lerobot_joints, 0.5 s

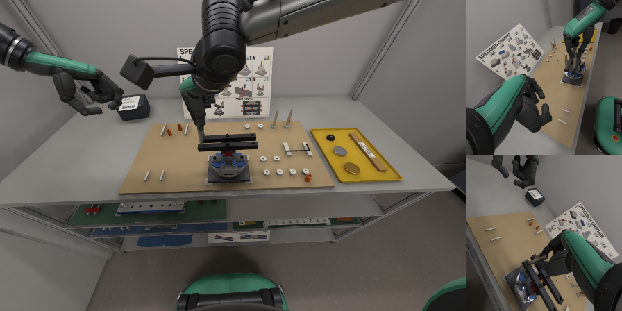R joints 139 23 -113 113 84 -51 66, 462 61 225, 6 1 -100, 87 50 5, 0, tips 16 37 124, 17 56 125, 7 45 63, -10 43 56, -22 41 51. L joints 117 74 -95 95 127 -74 -18, 480 272 248, -25 -24 -94, -70 71 0, 4, tips 18 -33 106, 18 -61 108, 6 -43 74, -10 -40 66, -22 -39 60. Torso joints 228. Base. Head -3 40. Camera 147 -4 456, 67 -4 -74, -5 -100 1
{"right_j1.pos": 138.6, "right_j2.pos": 22.9, "right_j3.pos": -113.3, "right_j4.pos": 112.9, "right_j5.pos": 84.4, "right_j6.pos": -50.8, "right_j7.pos": 66.1, "right_grip.pos": 0, "right_thumb_x.pos": 16.3, "right_thumb_y.pos": 37.2, "right_thumb_z.pos": 124.3, "right_index_x.pos": 16.5, "right_index_y.pos": 55.9, "right_index_z.pos": 125.4, "right_middle_x.pos": 6.8, "right_middle_y.pos": 44.8, "right_middle_z.pos": 62.6, "right_ring_x.pos": -10.1, "right_ring_y.pos": 43.1, "right_ring_z.pos": 55.6, "right_little_x.pos": -22.0, "right_little_y.pos": 41.5, "right_little_z.pos": 50.6, "left_j1.pos": 116.7, "left_j2.pos": 73.9, "left_j3.pos": -95.3, "left_j4.pos": 95.3, "left_j5.pos": 126.9, "left_j6.pos": -74.0, "left_j7.pos": -18.2, "left_grip.pos": 5, "left_thumb_x.pos": 17.9, "left_thumb_y.pos": -32.9, "left_thumb_z.pos": 106.3, "left_index_x.pos": 17.9, "left_index_y.pos": -61.2, "left_index_z.pos": 107.9, "left_middle_x.pos": 6.4, "left_middle_y.pos": -43.3, "left_middle_z.pos": 74.4, "left_ring_x.pos": -10.2, "left_ring_y.pos": -40.4, "left_ring_z.pos": 66.0, "left_little_x.pos": -21.6, "left_little_y.pos": -38.7, "left_little_z.pos": 59.9, "t1.pos": 227.5, "forward.pos": 0.0, "left.pos": 0.0, "turn_left.pos": 0.0, "pan.pos": -3.0, "tilt.pos": 39.9}

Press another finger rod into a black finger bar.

{"right_j1.pos": 139.1, "right_j2.pos": 23.2, "right_j3.pos": -112.5, "right_j4.pos": 112.6, "right_j5.pos": 85.6, "right_j6.pos": -51.5, "right_j7.pos": 65.2, "right_grip.pos": 0, "right_thumb_x.pos": 18.1, "right_thumb_y.pos": 48.5, "right_thumb_z.pos": 120.8, "right_index_x.pos": 18.1, "right_index_y.pos": 45.1, "right_index_z.pos": 121.5, "right_middle_x.pos": 6.8, "right_middle_y.pos": 45.0, "right_middle_z.pos": 63.3, "right_ring_x.pos": -10.2, "right_ring_y.pos": 43.3, "right_ring_z.pos": 55.5, "right_little_x.pos": -21.7, "right_little_y.pos": 41.5, "right_little_z.pos": 50.5, "left_j1.pos": 116.7, "left_j2.pos": 74.0, "left_j3.pos": -95.3, "left_j4.pos": 95.3, "left_j5.pos": 126.9, "left_j6.pos": -74.0, "left_j7.pos": -18.2, "left_grip.pos": 5, "left_thumb_x.pos": 18.3, "left_thumb_y.pos": -32.8, "left_thumb_z.pos": 106.3, "left_index_x.pos": 17.7, "left_index_y.pos": -61.7, "left_index_z.pos": 107.7, "left_middle_x.pos": 6.4, "left_middle_y.pos": -43.4, "left_middle_z.pos": 74.6, "left_ring_x.pos": -10.2, "left_ring_y.pos": -40.4, "left_ring_z.pos": 65.6, "left_little_x.pos": -21.4, "left_little_y.pos": -38.6, "left_little_z.pos": 59.9, "t1.pos": 227.5, "forward.pos": -0.1, "left.pos": 0.0, "turn_left.pos": 0.0, "pan.pos": -3.0, "tilt.pos": 39.8}
